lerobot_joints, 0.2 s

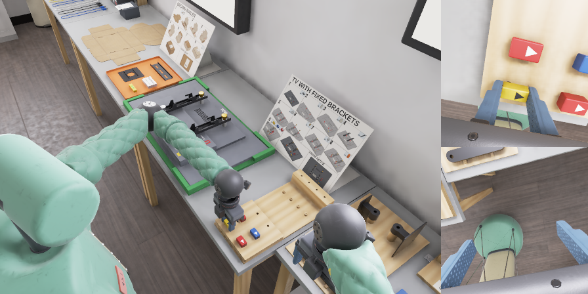R joints 103 68 -79 134 -71 103 -112, 519 -295 289, 0 0 -100, 0 -100 0, 110. L joints 71 41 -79 132 77 -98 89, 535 72 32, 0 0 -100, 0 -100 0, 33. Torso joints 578. Camera 161 -462 1019, 39 61 -69, 84 -54 0
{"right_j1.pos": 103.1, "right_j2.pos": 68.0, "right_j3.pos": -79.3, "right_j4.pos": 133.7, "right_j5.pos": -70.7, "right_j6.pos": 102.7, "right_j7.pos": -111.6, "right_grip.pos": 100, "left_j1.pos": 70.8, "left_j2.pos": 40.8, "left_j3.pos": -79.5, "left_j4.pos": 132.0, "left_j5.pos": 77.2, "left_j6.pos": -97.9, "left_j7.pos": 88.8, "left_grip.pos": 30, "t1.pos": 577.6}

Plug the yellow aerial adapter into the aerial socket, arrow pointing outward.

{"right_j1.pos": 103.1, "right_j2.pos": 68.0, "right_j3.pos": -79.3, "right_j4.pos": 133.8, "right_j5.pos": -70.7, "right_j6.pos": 102.7, "right_j7.pos": -111.7, "right_grip.pos": 100, "left_j1.pos": 73.0, "left_j2.pos": 40.8, "left_j3.pos": -78.4, "left_j4.pos": 132.5, "left_j5.pos": 80.1, "left_j6.pos": -98.8, "left_j7.pos": 89.5, "left_grip.pos": 21, "t1.pos": 577.5}
